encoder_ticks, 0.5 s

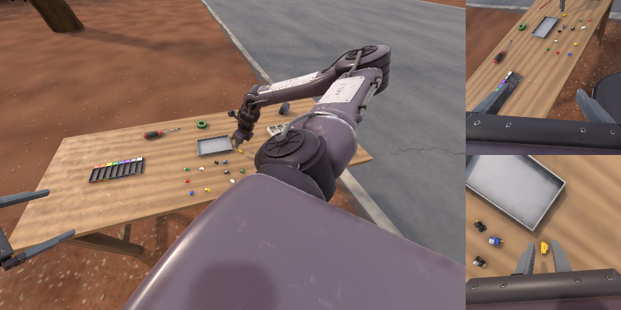R joints 56 107 -86 108 -47 -2 -81, 325 -536 859, 21 -2 -98, -12 -99 0, 27. L joints 84 51 -76 103 -57 25 -145, 507 44 1075, 4 -75 -66, -90 26 -34, 110. Torso joints 742. Camera 92 -67 1446, 30 -53 -79, -87 -50 0
2683,3261,1069,3279,1508,2029,1126,27,2998,2633,1180,3217,1396,2331,402,110,742

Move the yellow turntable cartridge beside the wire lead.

2670,3235,1048,3260,1537,2010,1162,27,2998,2633,1180,3216,1396,2331,402,110,742
